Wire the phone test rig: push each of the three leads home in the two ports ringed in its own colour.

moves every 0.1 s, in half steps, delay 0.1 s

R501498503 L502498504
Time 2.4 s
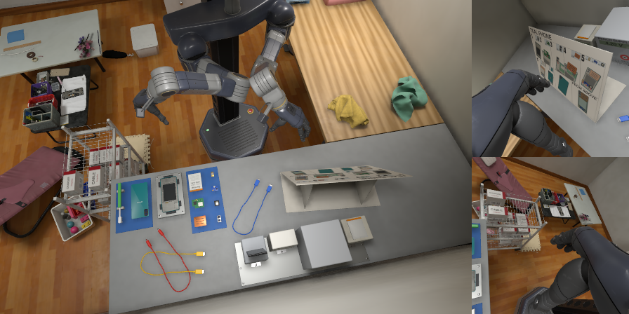C565 R421697382502600494411504546096t515488623i521606624m504606625r487607622l472604602e496691409 L542707368498600495405500531096t515512623i521394624m504394625r487393622l472396602e523704441

R501494503 L501494503
R501482503e500484500 L500482504e503482499
R501466505e500468500 L501468505e501468498
R501452505e498458499 L501452505e502452501
R502446504e497454498 L500448504e503444502
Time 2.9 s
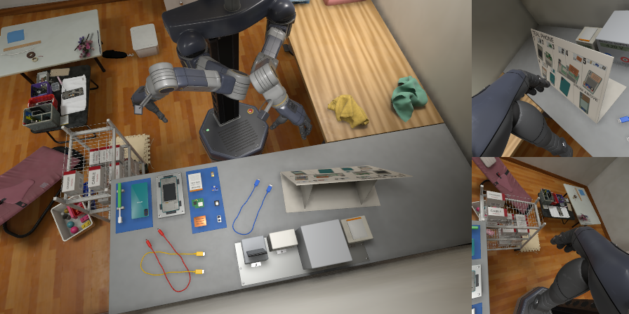C565 R421692382502600495411504546096t515488623i521606624m504606625r487607622l472604602e496687409 L542701368499600495405500531096t515512623i521394624m504394625r487393622l472396602e523700441

R501450503e498456499 L501450503e504448500
R501456503e500458500 L502456504e503454499
R501458503e500460500 L502460504e503458499
R501460503e500462500 L501460503e503460499
R500460504e501462498 L501458503e503458499
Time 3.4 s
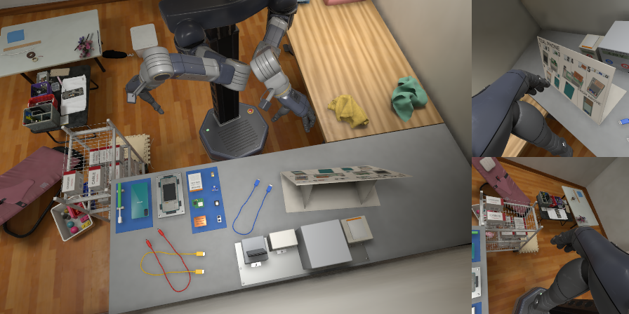C565 R421679382502600495411504546096t515488623i521606624m504606625r487607622l472604602e495674409 L542689368499600495405500531096t515512623i521394624m504394625r487393622l472396602e524686441

R500464504e503464499 L501464505e498466499
R502476504e503476499 L501476505e498480499
R502490504
hold
hold
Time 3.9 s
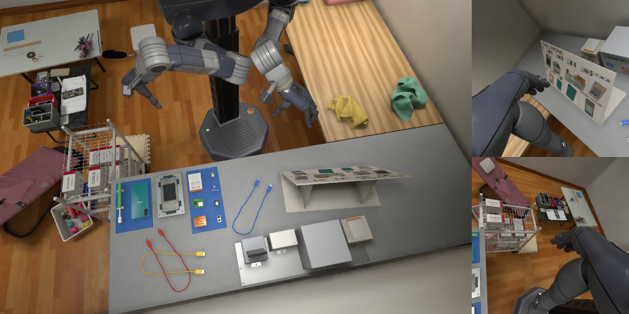C565 R421673382502600495411504546096t515488623i521606624m504606625r487607622l472604602e496667409 L542683368499600495405500531096t515512623i521394624m504394625r487393622l472396602e523679441

hold
hold
hold
Ri498500500m500487500r500495501
Ri496500500m500461491r500472499l501485506
Ri495500500m501443468r501440477l505454502
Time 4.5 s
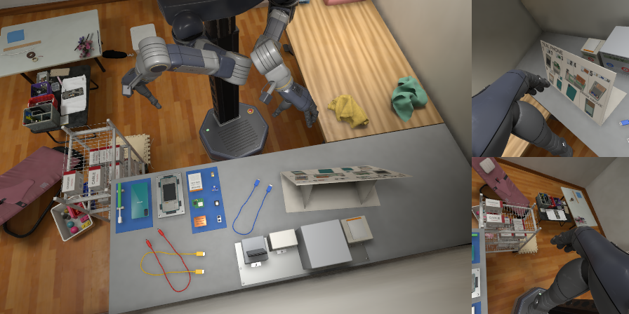C565 R421673382502600495411504546096t515488623i521606624m504604625r487606622l472604602e496667409 L542682368499600495405500531096t515512623i521394624m504394625r487393622l472396602e523679441

Rm502452453r502440452l507436478
Ri498500500m502475459r504464447l506451454
Rr502491466l504479458
Rm501499492l501499476
Rm500500498r500501497
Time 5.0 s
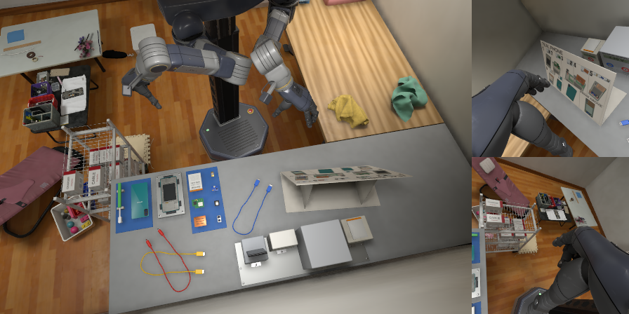C565 R421673382502600495411504546071t515488623i516605624m506543577r490540570l478537568e496667409 L542682368499600495405500531096t515512623i521394624m504394625r487393622l472396602e523679441

Rt500506501i499494501r500500498l501501497 L503498506
Rt500512501i499489501r500500499 L508494514499500497500
Rt500512501i500488501 L517490523498500492500
Rt500511498i500487494l500500499 L526486538495500488500
Rt500511493i500487488 L537484551497500485500e488550500
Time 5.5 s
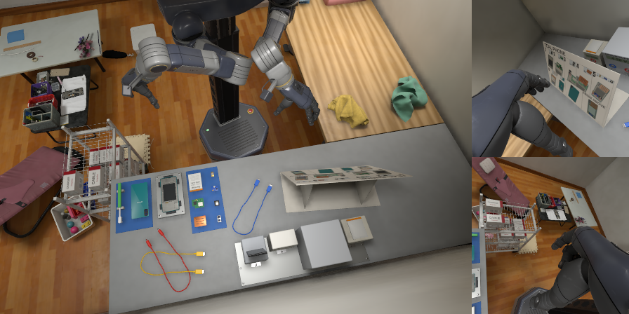C565 R421673382502600495411504546056t515498624i515595625m506543574r490540566l479539560e496667409 L543681370501600495405503531096t515512623i521394624m504394625r487393622l472396602e523682440

Rt500513485i501487483e500498500 L548484565497500482500e475552507
Rt500511485i501490488 L556486576497500482500e471554511
Rt501511489i501490494 L560490580497498482500e466548515
Rt501509496i500497500 L561492579497498482500e460542521
Rt501509497i501493497m500500498r500500498l500500499 L561498579497500482500e456536525
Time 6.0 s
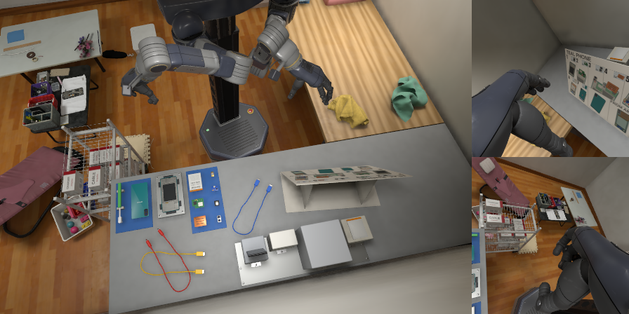C565 R421673382502600495411504546028t516516609i516575608m506543574r490540566l479539560e496666409 L557678387517598490407519530096t515512623i521394624m504394625r487393622l472396602e516697443

R501498503t501504499i501496500m500500499r501500500l501500500 L561502579497500482500e457530526
Rt500501499m500500501r500500501 L563506580498498483500e475536520
Ri500499501m500500501r500500501l500500501 L564508578498498480500e495544513
Rt500501500 L560512576496498479500
Rt501505498i501493497m500500499r500500499l500500499 L556516571498498480500
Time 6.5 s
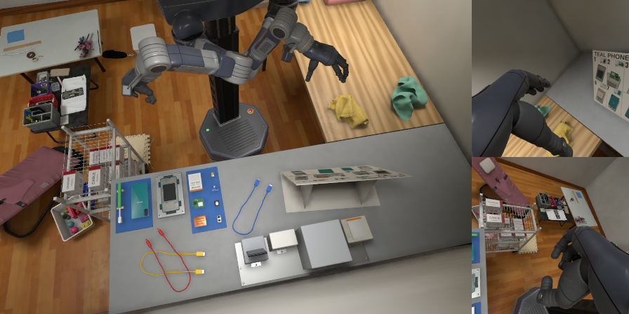C565 R421673382502600495411504546018t517523606i517569608m506543574r490540566l479539560e496667409 L574678408533594487411535529096t515512623i521394624m504394625r487393622l472396602e508707448

Rt500501500i500500499m500501500l501500500 L548518562497500482500
Ri500501500m500500501 L537516549497500485500
Rt500499501m500500501 L522512534497498489500
L514508520499498495500
L506504510499500497500
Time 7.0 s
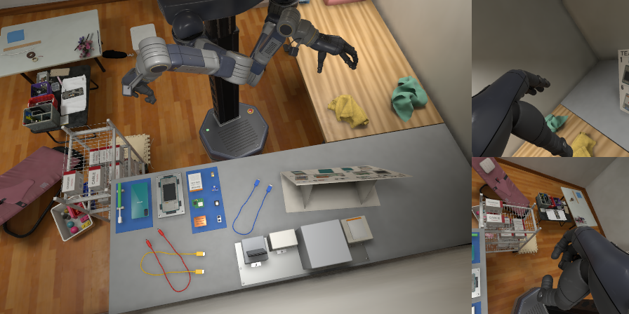C565 R421673382502600495411504546016t517525606i517569607m506544575r490540566l479539560e496666409 L586683422546587484417549527096t515512623i521394624m504394625r487393622l472396602e511720451

hold
hold
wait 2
R501498505
R501496505 L502500504
R501496505
